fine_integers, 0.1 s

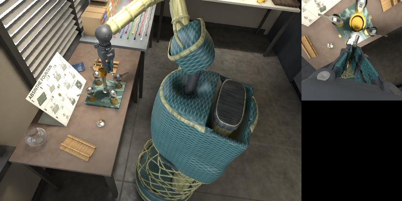R 552 -109 1089, 1 0 -100, -50 -87 0, 11. Base. Camera 34 593 1869, 19 -59 -78, -92 -39 7
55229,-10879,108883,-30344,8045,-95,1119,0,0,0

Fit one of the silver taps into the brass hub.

54962,-10340,104026,-30313,7824,10,44,5,0,-2
